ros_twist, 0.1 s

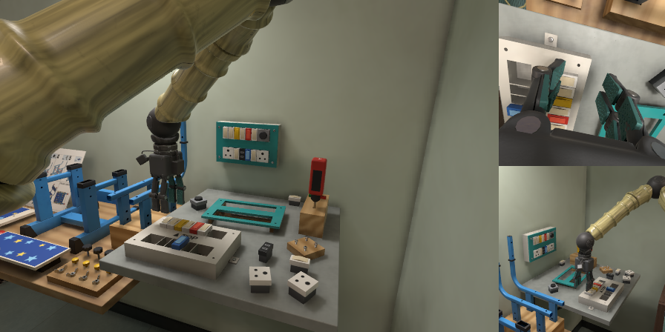R 613 -24 95, 1 0 -100, 99 12 1, 58. Base. Camera 103 -576 394, 84 48 -25, 50 -87 3

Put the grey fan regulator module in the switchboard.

twist: {linear: {x: 0.246, y: 0.052, z: 0.003}, angular: {x: 0.02, y: -0.01, z: -0.60}}
gripper: {position: 0.058}
cmd_vel: {linear: {x: 0.000, y: 0.000}, angular: {z: 0.00}}
